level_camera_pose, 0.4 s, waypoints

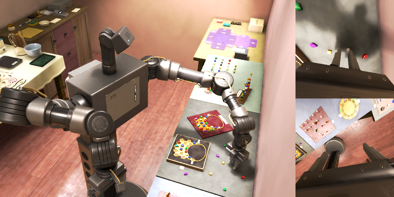R -122 803 548, 0 100 0, -66 0 -75, 110. L 466 1174 992, -1 100 0, 58 0 -82, 22. Camera 1206, 0 60 80, 100 0 0
R469701387500600500434500425110 L616794498499600500558500418022

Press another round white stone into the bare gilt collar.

L619794497500600500561500421022
